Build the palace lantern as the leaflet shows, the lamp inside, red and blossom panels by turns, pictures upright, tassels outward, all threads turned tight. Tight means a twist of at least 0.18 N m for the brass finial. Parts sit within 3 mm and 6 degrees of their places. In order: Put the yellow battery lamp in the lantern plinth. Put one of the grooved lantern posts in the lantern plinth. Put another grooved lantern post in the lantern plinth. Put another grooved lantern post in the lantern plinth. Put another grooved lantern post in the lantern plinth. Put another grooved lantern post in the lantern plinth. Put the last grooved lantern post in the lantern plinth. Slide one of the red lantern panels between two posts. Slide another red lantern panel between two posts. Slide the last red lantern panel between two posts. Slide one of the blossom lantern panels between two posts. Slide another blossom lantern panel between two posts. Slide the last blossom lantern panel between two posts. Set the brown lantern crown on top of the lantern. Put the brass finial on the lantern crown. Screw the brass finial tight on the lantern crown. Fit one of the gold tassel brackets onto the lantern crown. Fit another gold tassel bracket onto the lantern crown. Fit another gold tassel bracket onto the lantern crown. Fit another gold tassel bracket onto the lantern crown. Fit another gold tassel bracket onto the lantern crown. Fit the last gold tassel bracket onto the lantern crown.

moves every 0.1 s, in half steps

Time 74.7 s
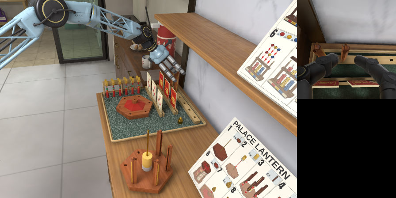C535 R542640535566574512524494403029t500473675i530624657m500525678r470625657e410549460

R502500498
R502500498
hold
hold
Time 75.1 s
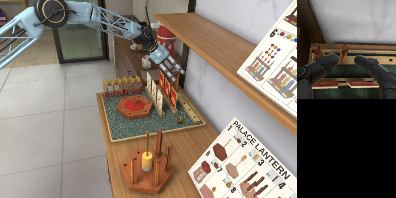C535 R542640534566574511524494403029t500473675i530624657m500525678r470625657e411549460

hold
R515518503502502500500
R527536505
R533548504
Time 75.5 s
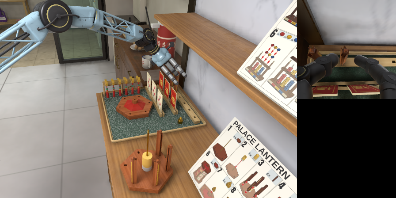C535 R546645535566574511523494403029t500473675i530624657m500525678r470625657e413553461

R529540505500502500500
R517522503
R505510503
R500498500
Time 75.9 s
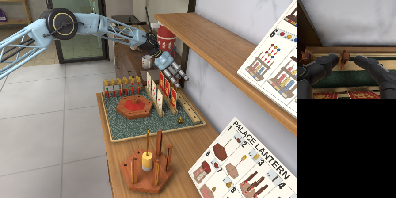C535 R549649536566574511522494403029t500473675i530624657m500525678r470625657e417560462

hold
Rt500501500m500499500
R502502500t500504500m500495500
R504504501t500508500m500492500
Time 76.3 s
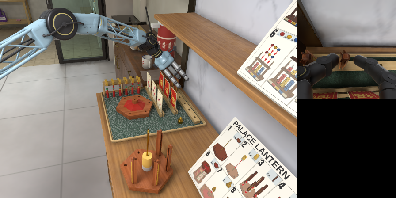C535 R549650536566574511522494403025t500475675i530624657m500523678r470625657e417561462

Rt500510500m500490500
Rt500502500m500495499
Rt500511496i500496504m500483493r500495504
R498496498t500520491i500493506m500469484r500493506
